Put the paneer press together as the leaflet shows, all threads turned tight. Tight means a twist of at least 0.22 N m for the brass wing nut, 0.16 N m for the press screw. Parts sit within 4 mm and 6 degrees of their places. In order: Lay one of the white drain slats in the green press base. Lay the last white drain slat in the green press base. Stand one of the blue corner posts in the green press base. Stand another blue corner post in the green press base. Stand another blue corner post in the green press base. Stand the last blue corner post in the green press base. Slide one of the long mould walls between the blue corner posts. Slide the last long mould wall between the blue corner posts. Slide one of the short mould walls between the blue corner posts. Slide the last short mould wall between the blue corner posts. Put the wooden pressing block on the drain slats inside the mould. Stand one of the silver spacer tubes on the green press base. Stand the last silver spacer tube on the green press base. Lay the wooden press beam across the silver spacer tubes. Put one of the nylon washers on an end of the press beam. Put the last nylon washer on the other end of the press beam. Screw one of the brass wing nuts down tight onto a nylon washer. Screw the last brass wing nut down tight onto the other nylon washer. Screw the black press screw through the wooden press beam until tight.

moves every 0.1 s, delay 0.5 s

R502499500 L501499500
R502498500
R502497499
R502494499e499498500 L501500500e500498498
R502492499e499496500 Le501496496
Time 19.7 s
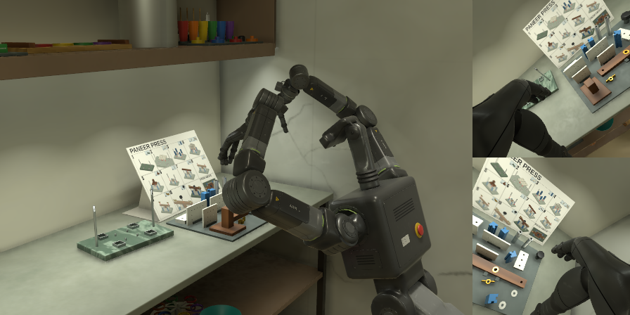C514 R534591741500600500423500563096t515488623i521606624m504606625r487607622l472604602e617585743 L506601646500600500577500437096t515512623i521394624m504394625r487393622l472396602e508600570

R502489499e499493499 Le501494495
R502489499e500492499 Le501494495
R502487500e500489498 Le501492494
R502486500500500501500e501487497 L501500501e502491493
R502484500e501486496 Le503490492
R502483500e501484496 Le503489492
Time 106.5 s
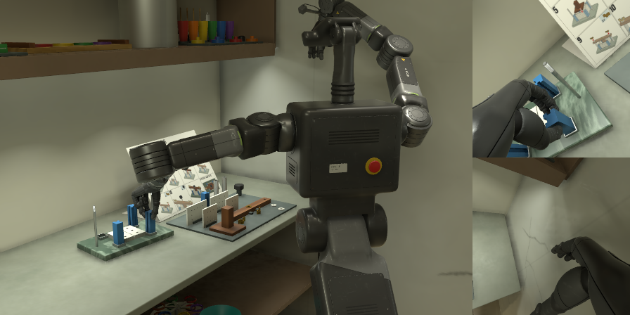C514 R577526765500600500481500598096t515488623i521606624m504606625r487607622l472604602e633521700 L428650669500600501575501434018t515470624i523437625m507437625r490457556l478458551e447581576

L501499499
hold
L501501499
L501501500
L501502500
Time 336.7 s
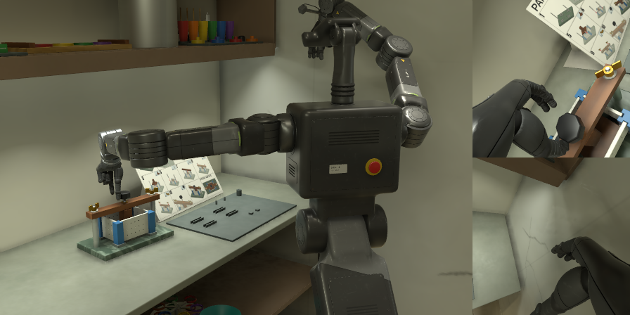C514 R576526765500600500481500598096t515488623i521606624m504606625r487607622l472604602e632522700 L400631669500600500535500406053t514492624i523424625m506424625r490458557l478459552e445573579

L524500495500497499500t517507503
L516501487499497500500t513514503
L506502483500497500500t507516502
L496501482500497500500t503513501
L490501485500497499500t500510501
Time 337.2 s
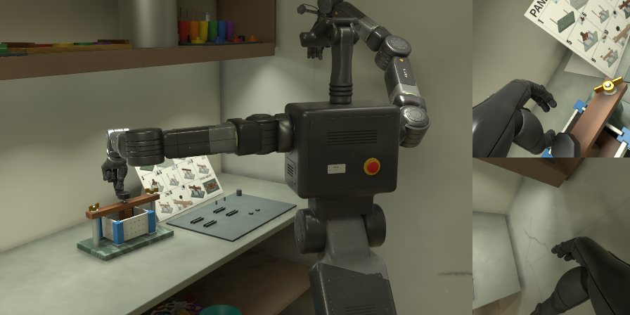C514 R576526765500600500481500598096t515488623i521606624m504606625r487607622l472604602e633522700 L404630676500600501538501408029t504469621i523424625m506424625r490458557l478459552e444572582

L489500489500498500500t497508501e502504495
hold
Lt494500500
Lt493497500
Lt492495499
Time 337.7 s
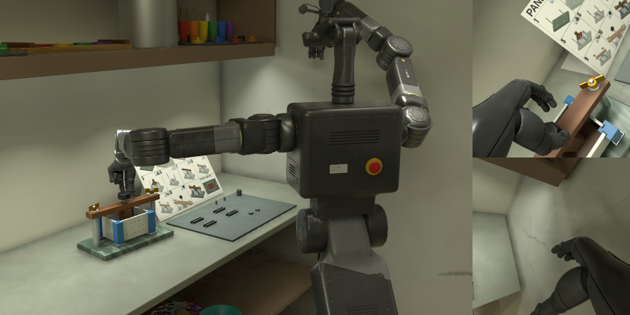C514 R577526765500600500481500598096t515488623i521606624m504606625r487607622l472604602e632522700 L409631670500600500543500410045t525484624i523424625m506424625r490458557l478459552e446571577

Lt491493499
Lt492492499
Lt493491499
Lt495490499
Lt497489499
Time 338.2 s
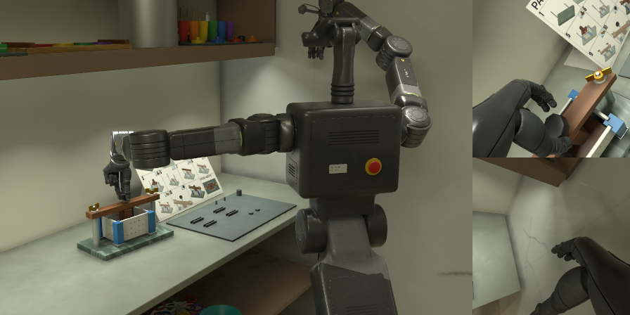C514 R577526765500600500481500598096t515488623i521606624m504606625r487607622l472604602e632522700 L407631668500600500544500410052t520491625i523424625m506424625r490458557l478459552e447572575

Lt499489499
L499497502t500488499
L493497502t500487499
L486498502t501486499
L484498505
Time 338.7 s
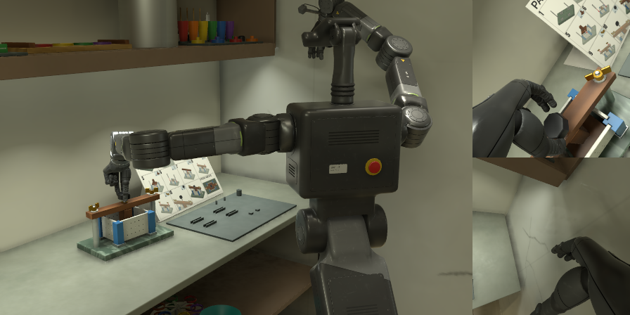C514 R577526765500600500481500598096t515488623i521606624m504606625r487607622l472604602e632522700 L407631667500600500544500410050t512489624i523424625m506424625r490458557l478459552e447572575

L487498510t503486499
L494498515
L500498518t504492499
L508498518t505495499
L515498517t507498500
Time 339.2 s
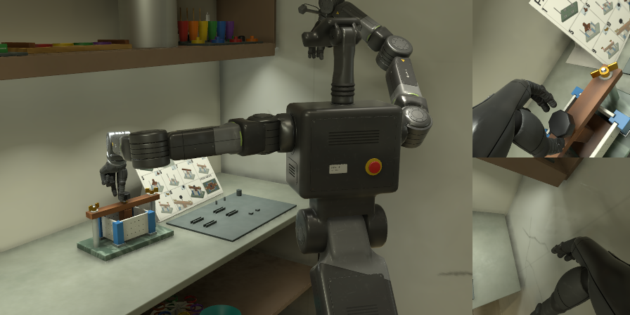C514 R577526765500600500481500598096t515488623i521606624m504606625r487607622l472604602e632522700 L403631667500600500544500410047t511486624i523424625m506424625r490458557l478459552e447572575

L521498512t508501501
L525498507t511507502
L523500498t510512502
L519501491t507516502
L510502485t502516502
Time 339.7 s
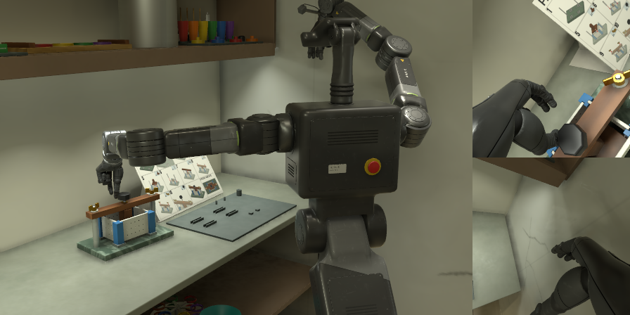C514 R576526765500600500481500598096t515488623i521606624m504606625r487607622l472604602e633522700 L400632673500600500544500410034t509473622i523424625m506424625r490458557l478459552e444572581

L502501483t499513501
L495500485t496505501r500500501l500501501
L489499487t493502500e503504493
L484499491t492499500
L483499494t491499500i500497500m500497500r500500502l501500501
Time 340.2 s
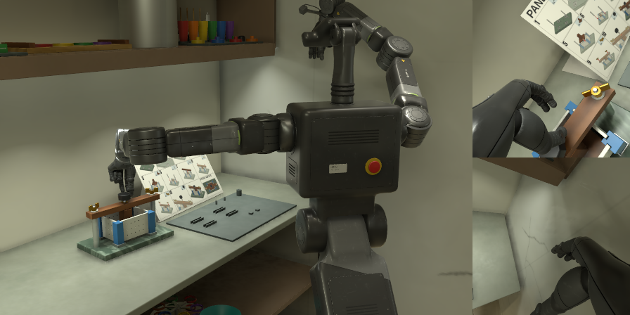C514 R577526766500600500481500598096t515488623i521606624m504606625r487607622l472604602e633522700 L409631675500600500544500410040t521479624i523424625m506424625r490458557l478459552e445571580

L495499495t491496500r500500503l501500502
L510499494t493494500r500500504
L516498495t497495499
L510498497t502498500i500499500l500500502
Lt504499500r500500502
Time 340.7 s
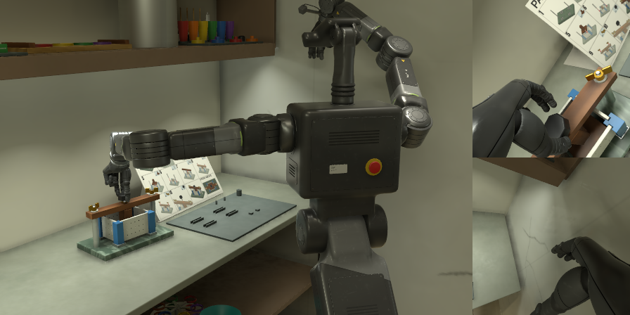C514 R577526765500600500481500598096t515488623i521606624m504606625r487607622l472604602e632522700 L405632667500600500544500410053t519492624i523424625m506423625r490458558l478460553e447572575

Lt503500500
Lr500500502l500500502
Lr500501501
Lr500501501
L502499500r500501501l500501501
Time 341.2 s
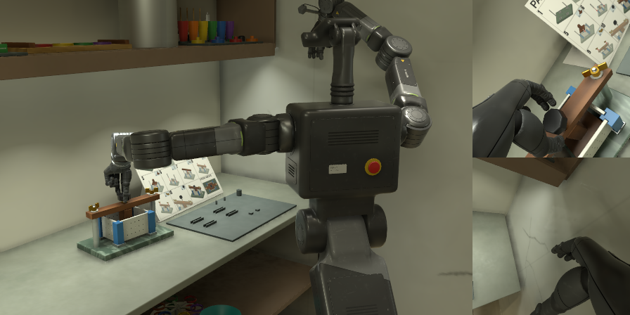C514 R577526765500600500481500598096t515488623i521606624m504606625r487607622l472604602e632522700 L408632665500600500544500410049t512485624i523421625m506421625r490458562l478460556e448572573

L501501500
Lr500501501
L501500500500498500500l501500501
L502499500500486500500e500502499
L501499500500472500500
L501499500500462500500e497503505
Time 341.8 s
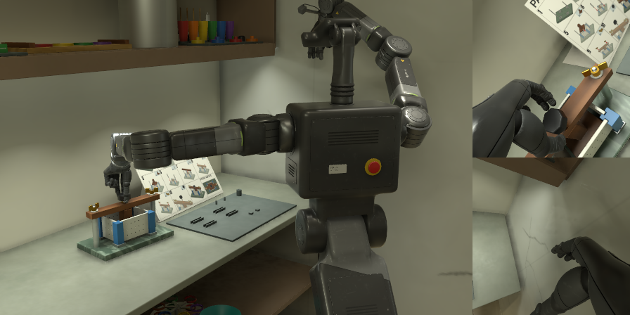C514 R576526765500600500481500598096t515488623i521606624m504606625r487607622l472604602e632522700 L408632666500600500544500410049t514485624i523421625m506421625r490459565l478460558e448572573

L501499500500458500500
L501498501500457500500
L501498501500456500500
L501498501500468501500
L501499501500483501500
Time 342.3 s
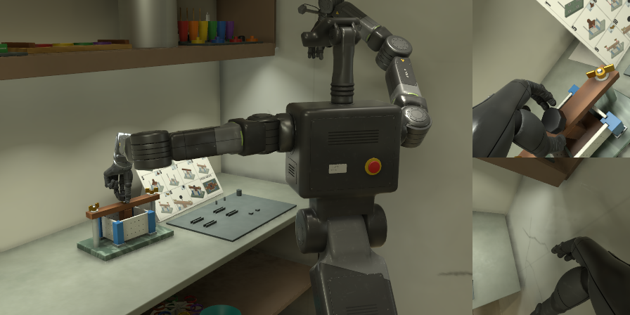C514 R576526765500600500481500598096t515488623i521606624m504606625r487607622l472604602e632522700 L408633665500600500558500419049t514485624i523421625m506421625r490460566l479460560e448572573

hold
hold
hold
hold
Lt501499500i500501500m500501500
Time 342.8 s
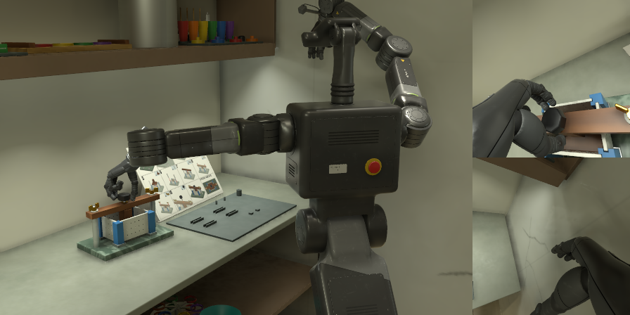C514 R577526765500600500481500598096t515488623i521606624m504606625r487607622l472604602e632522700 L408633665500600500596500474049t514485624i523421625m506421625r490460566l479460560e444572581

Lt501493500i500506500m500507500
Lt500488500i500512500m500512500
Lt500489500i500511500m500512500
Lt500502500i500511500m500512500
Lt501493498i500502499m500504498
Lt501481496i499505498m500507496r500500497l500500498
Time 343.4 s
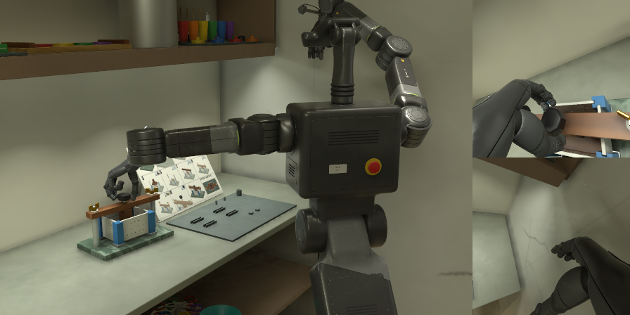C514 R577526765500600500481500598096t515488623i521606624m504606625r487607622l472604602e632522700 L408633665500600500597500477049t515485624i523421625m506421625r490460566l479460560e444572582

Lt502469492i498509497m500510495
Lt502470491i498511497m500512495r500500497l501500497
Lt502470491i498513497m500515495r500500497
Lr500500497l501500498
Lr500500497l500500498
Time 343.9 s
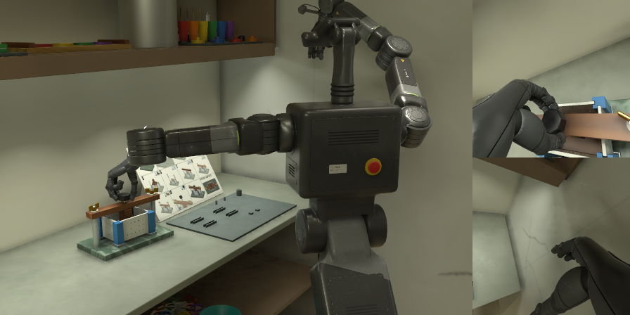C514 R576526765500600500481500598096t515488623i521606624m504606625r487607622l472604602e632522700 L407633666500600500597501477036t515482625i524432626m506431627r490460566l479460560e444572582

L500498500500507500500r500500497l500500498
L500499500500516500500e504502488
L500499500500523500500r499499498l500500498
L501499499500526500500
L500499499500526500500
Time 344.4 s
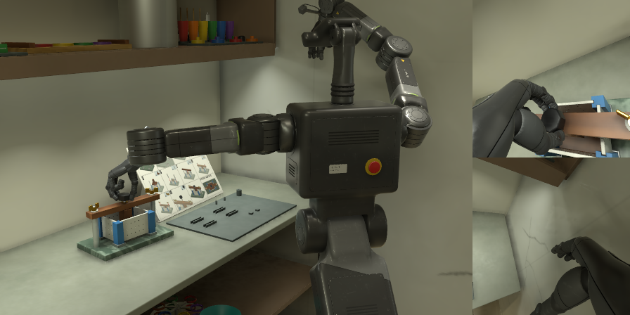C514 R577526765500600500481500598096t515488623i521606624m504606625r487607622l472604602e632522700 L408633665500600500597500477034t515479624i524431625m507429625r491460561l479460556e444572582

L500499500500526500500r500499499l500499498e505502489
L500499500500526500500
L500498500500527500500
L500498500500527500500r500499499l500499499
L500499500500526501500
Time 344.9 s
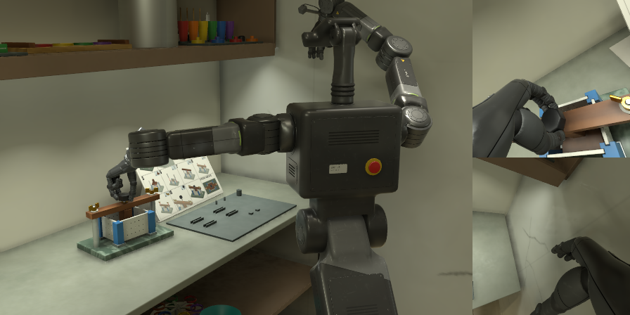C514 R577526765500600500481500598096t515488623i521606624m504606625r487607622l472604602e632522700 L408633666500600500588500453034t516479624i523431625m507430626r490460558l479460553e446572577

L500498500501526501500
L500498500501526500500t499471491r500498499e499506501
L500498500500526500500
L500498500500526500500
L500498500500526500500
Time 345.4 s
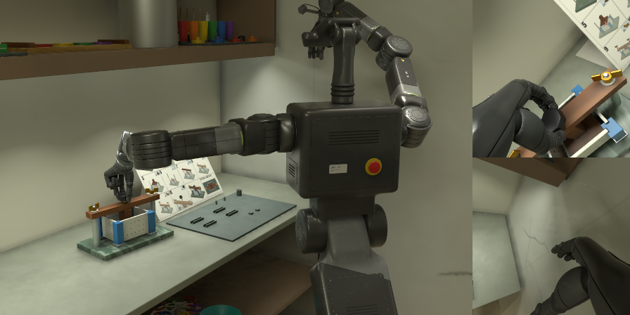C514 R577526765500600500481500598096t515488623i521606624m504606625r487607622l472604602e632522700 L408633665501600500560499420034t517479624i523431625m507430625r490459557l478459551e448572573

L500498500500527500500
L500498500500527500500
L500498500500526500500
L500498500500526500500
L500498500500526501500
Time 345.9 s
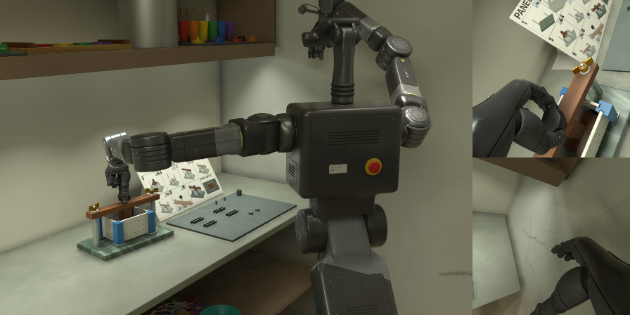C514 R577526765500600500481500598096t515488623i521606624m504606625r487607622l472604602e632522700 L408633665500600500521500402034t517479624i524431625m507430626r490457556l478458550e448574574

L499498500500526501500
L499498501500526500500
L500498501500527500500t497471491i499514496
L500498501500527500500
L500498500500522500500
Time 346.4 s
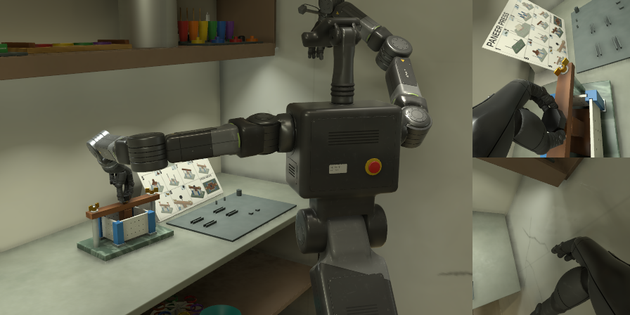C514 R577526765500600500481500598096t515488623i521606624m504606625r487607622l472604602e632522700 L408633665501600500477500403034t517479624i524430625m507430626r490457556l478458550e444575581

L500497500500516500500t494472491
L501499500500498500500
hold
hold
hold
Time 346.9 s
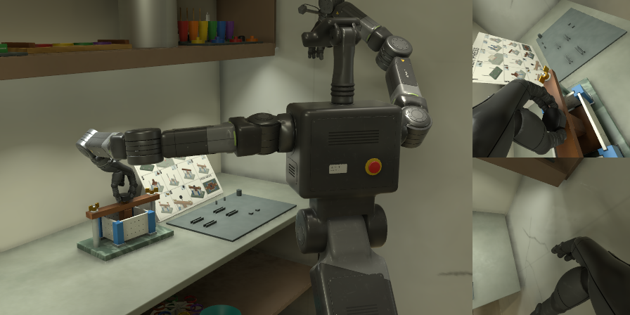C514 R577526765500600500481500598096t515488623i521606624m504606625r487607622l472604602e632522700 L408633665500600500438500421033t519478624i524430626m507430626r490457556l478458550e440574592

hold
L501498501t496479495i498511498m499512496
L501497501t498493499i499504499m500504499
Lt500501500i500499500m500499500
L500496501i500499500
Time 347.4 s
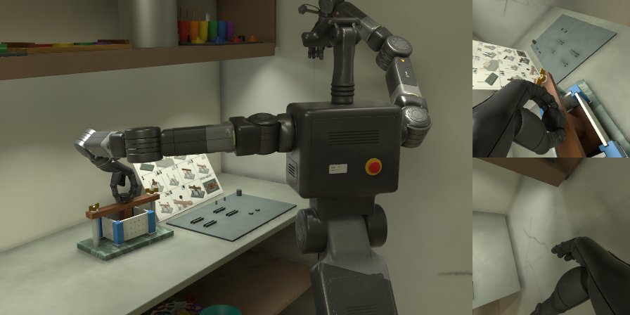C514 R577526765500600500481500598096t515488623i521606624m504606625r487607622l472604602e632522700 L408633665501600500435501424033t517478624i525430625m507429626r490457556l478458550e440573594

Lt499501500i500498500m500498500
L501496500t499502500i500498500m500498500
L502497500t499505500i500495500m500495500r500501501l500501501
Lt499507499i500492499m500492499r500501502l500501503
Lt498505499i499494499m500494499r500502506l501502506
Lt499502500i499497500r500501504
Lt499500500r500502506l500500502
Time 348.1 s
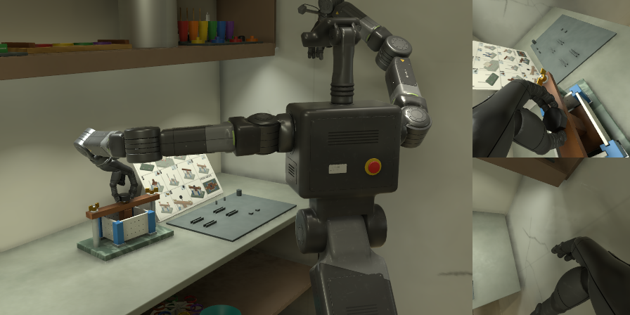C514 R576526765500600500481500598096t515488623i521606624m504606625r487607622l472604602e632522700 L408632665501600500435501424038t518481625i525427626m506427626r490457556l478458550e440573594

Lr500501505l500500502
Lr500501503
L502499498r500500502
Ll500500502
hold
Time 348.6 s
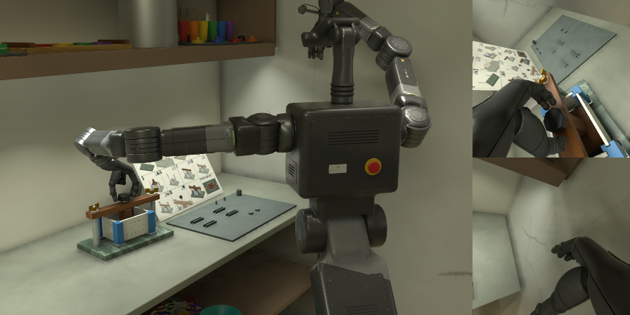C514 R577526765500600500481500598096t515488623i521606624m504606625r487607622l472604602e632522700 L408632666501600500435501424053t516487624i524420625m507419625r490459561l479461556e440573594

L501498500
Ll501500501
hold
L501499500t500497500i500501500m500501500
L501500500t500493500i500504500m500503500r500500498l500500498
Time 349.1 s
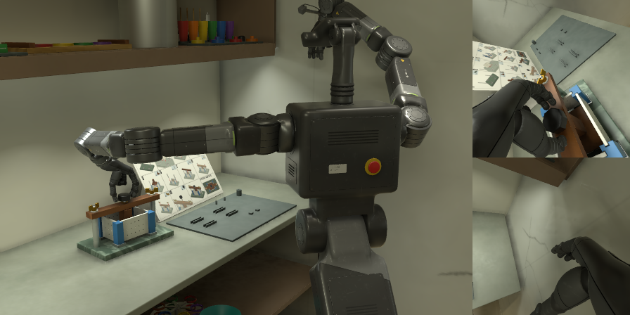C514 R577526765500600500481500598096t515488623i521606624m504606625r487607622l472604602e632522700 L408632665501600500435501424052t515487624i524419626m507419625r490460566l478461558e440573593

L501500500500500501500t500498500i500501500m500501500r499500500l500501500
Lt499502500
L501499500500491500500r500500501l500500501
L501499500500475500500t500502500
L501499499500462500500
L502498498500458500500
L502498499500457500500e512501468
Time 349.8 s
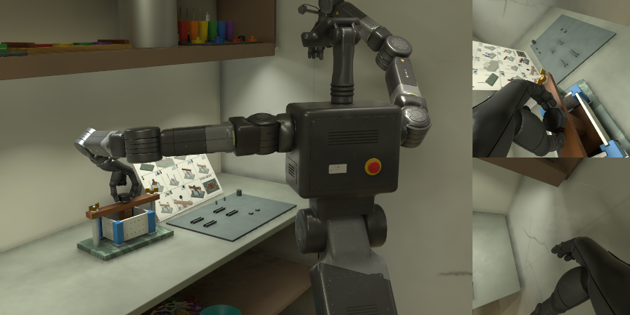C514 R576526765500600500481500598096t515488623i521606624m504606625r487607622l472604602e632522700 L408632665500600500434500424047t515483624i524422626m506421625r490460565l479461559e440573593

L502498500500457500500
L501498501501465500500
L501498501501481500500
hold
L501499500
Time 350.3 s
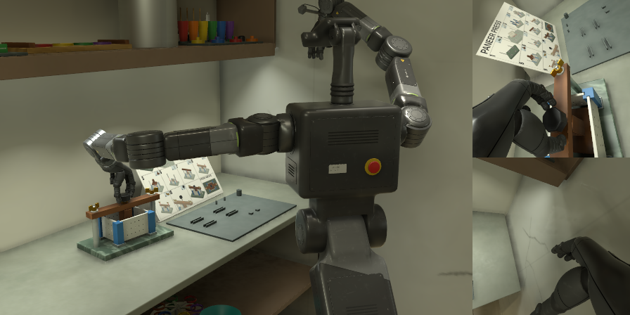C514 R577526765500600500481500598096t515488623i521606624m504606625r487607622l472604602e632522700 L408632665500600499478500402050t515486624i524421626m506421625r490460566l479461560e444574583

hold
Lt500497500i500503500m500503500
Lt500491500i500509500m500508500
Lt500488500i500512500m500512500
Lt500489500i500513500m500512500
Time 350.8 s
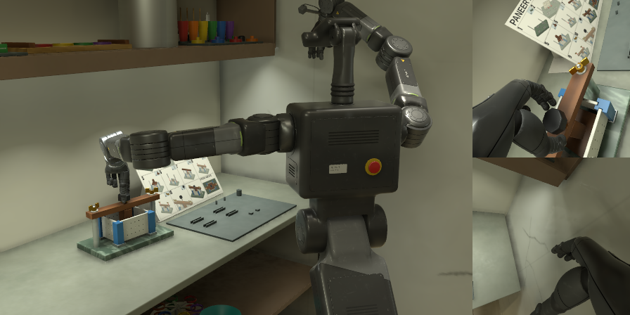C514 R577526765500600500481500598096t515488623i521606624m504606625r487607622l472604602e632522700 L408632665500600500517500401050t515486624i524421626m506421625r490460566l479461560e447572575

Lt500501500i500505500m500506500
Lt501490498i499505498m500504498r500500499l500500499
Lt502478494i498509497m499508496r500500497l501500497
Lt503469491i498513496m499511495
Lt503471491r500500497l501499497
